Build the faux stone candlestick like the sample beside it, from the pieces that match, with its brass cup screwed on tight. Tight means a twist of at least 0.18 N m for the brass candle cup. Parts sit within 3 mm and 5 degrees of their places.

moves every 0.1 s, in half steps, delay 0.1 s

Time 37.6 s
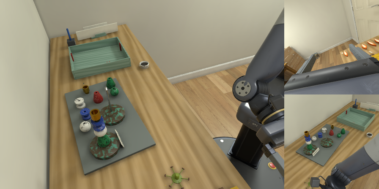C542 R588598291532518407406517471110e597509365

hold
B498498500
B493491500
R500498503 B487482500
B481472500
B475465500
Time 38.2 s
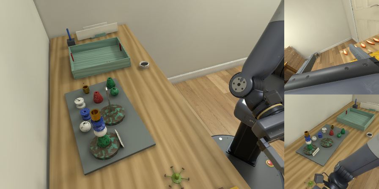C542 R586598299532519407406517471110e595509373

B470459500
B466454500
B463449501
B462447501
B461446500
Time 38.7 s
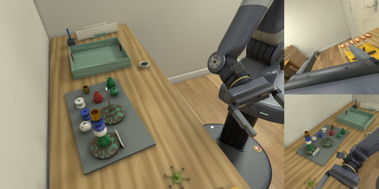C542 R577598330532519407406517471110e586509403

B462447500
B463450500
B467455500
B471460500
B476466500
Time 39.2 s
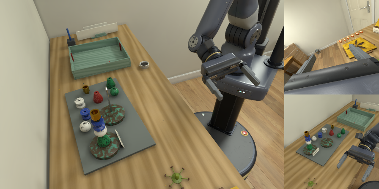C542 R568598361532518407406517471110e577509434

B481473500
B487483500
B493492500
hold
hold
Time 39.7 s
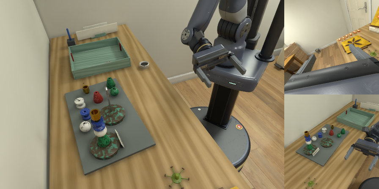C542 R566598371532518407406517471110e575509444

hold
hold
R479506516503504500460
R459516532506510500460
R438524548508516500460
